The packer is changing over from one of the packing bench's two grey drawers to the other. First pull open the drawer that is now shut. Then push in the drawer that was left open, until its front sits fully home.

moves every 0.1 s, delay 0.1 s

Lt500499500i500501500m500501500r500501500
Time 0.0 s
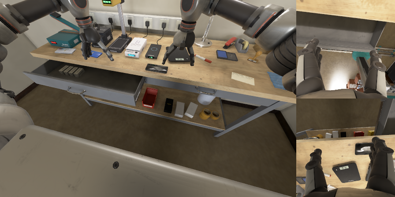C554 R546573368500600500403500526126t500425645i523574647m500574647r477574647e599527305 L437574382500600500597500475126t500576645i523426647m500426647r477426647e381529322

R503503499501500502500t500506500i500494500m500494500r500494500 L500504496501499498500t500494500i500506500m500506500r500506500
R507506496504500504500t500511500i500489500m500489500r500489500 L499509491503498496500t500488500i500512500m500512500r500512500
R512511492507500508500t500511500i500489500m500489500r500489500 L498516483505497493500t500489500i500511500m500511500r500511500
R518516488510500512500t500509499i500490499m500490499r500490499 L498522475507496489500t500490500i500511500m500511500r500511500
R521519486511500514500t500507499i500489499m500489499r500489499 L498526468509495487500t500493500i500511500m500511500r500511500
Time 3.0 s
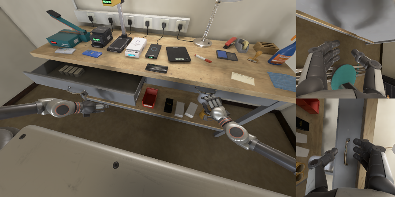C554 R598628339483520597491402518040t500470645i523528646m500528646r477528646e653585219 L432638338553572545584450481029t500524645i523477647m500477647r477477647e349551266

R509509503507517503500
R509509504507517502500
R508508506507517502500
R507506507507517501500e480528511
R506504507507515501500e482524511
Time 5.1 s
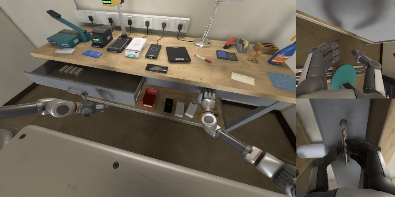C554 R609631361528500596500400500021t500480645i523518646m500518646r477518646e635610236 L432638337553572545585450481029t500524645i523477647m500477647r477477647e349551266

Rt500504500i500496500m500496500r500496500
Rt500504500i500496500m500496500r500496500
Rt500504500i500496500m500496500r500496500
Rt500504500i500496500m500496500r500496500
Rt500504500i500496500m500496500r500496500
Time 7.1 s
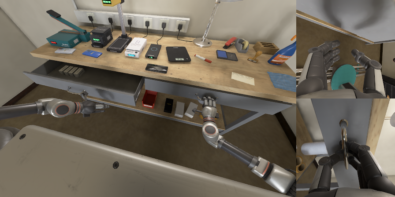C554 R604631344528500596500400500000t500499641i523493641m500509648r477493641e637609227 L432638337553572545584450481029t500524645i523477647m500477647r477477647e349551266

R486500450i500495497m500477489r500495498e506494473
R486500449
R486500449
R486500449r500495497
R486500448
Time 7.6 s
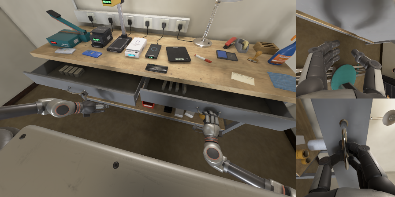C554 R596631317528501596500400501000t500499641i523493641m500509648r477492641e640605212 L432638337553572545584450481029t500524645i523477647m500477647r477477647e349551266

R486500448e502493478
R486500449e501493480
R487500451e500494480
R488500454e498496481
R489500459e498497484
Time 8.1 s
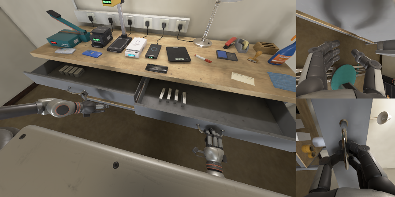C554 R588631289528500596500400500000t500499641i523493641m500509648r477492641e641601199 L432638337553572545584450481029t500524645i523477647m500477647r477477647e349551266

R490500464r500496498
R492500470
R493500476
R495500482
R496500487i500497499
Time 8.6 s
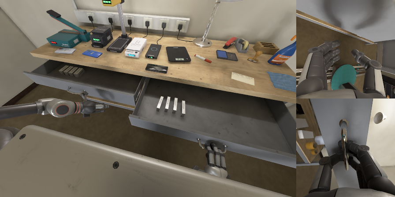C554 R583631272528500596500400500000t500500641i523491640m500510648r477491640e640600192 L432638338553572545584450481029t500524645i523477647m500477647r477477647e349551266

R498500493
hold
R500500500i500497498m500476489
hold
Rt500522485m500478490r500498499
Rt500511494i500499500m500488496r500499500 L499498504501499499500
Rt500499500i500500501m500499500r500501500 L499497510502499498500
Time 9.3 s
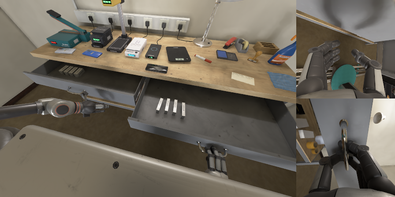C554 R582631269528500596500400500000t500500641i523491640m500510648r477491640e639600190 L432638337553572545585450481029t500524645i523477647m500477647r477477647e349551266

Rt500498500i500501500m500500499 L500496516504498497500
Rt500498500i500502500m500501499r500502500 L502496522505497496500
R500500500t500498499m500501499r500502500e500500500 L504497524506497495500e502510509
Rt500497499i500504500m500503499r500504500e500500501 L504499522506497496500e502514506
Rt500489501i500516503m500506499r500516503 L501500514504497498500
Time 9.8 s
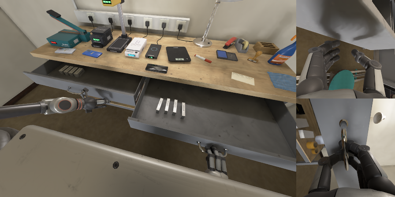C554 R582631269528500596500400500000t500497642i523493641m500512648r477493640e639600190 L433636347555565552582446481029t500524645i523477647m500477647r477477647e349553270

Rt500482503i500523504m500511499r500520504 L501499506
Rt500477504i500527505m500514500r500525505
Rt500476503i500523504m500517500r500523504
Rt500477502i500524502m500518500r500525503
Rt500485500m500511499r500519501
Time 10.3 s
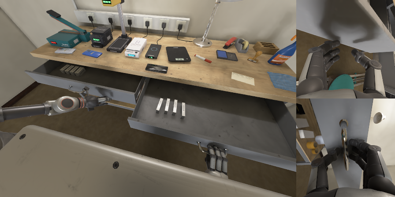C554 R582631269528500596500400500033t500476645i523521646m500527647r477519645e639600191 L434636351555562556581445481029t500524645i523477647m500477647r477477647e350555271

hold
hold
Rt500498500i500502500m500501500 L501500502
Rr500501500 L501500503
L501500504
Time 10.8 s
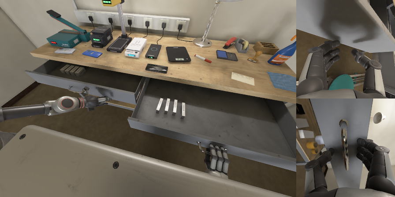C554 R582631269528500596500400500059t500461645i523537647m500538646r477537647e639600191 L434636351555562556581445481029t500524645i523477647m500477647r477477647e350555271

L501500505
L501499505
L501499505
L502500505
L502500505
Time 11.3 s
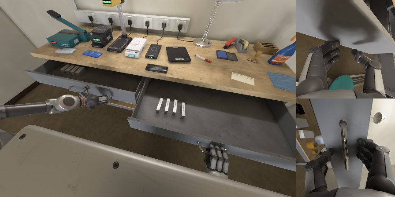C554 R582631269528500596500400500060t500461645i523537647m500538647r477537647e639600191 L435636353555562555581445481029t500524645i523477646m500477647r477477647e350555274

L501500504
L501500504
L501500505
L501500505
L501501504500500500500
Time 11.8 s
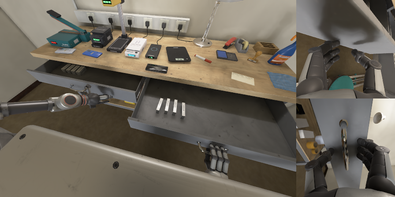C554 R582631269528500596500400500060t500461645i523537647m500538647r477537647e639600191 L435636355555562556581445481029t500524645i523477647m500477647r477477647e351554277

hold
hold
hold
R499500495 L501500503502500500500
R497500490 L502500507504499501500
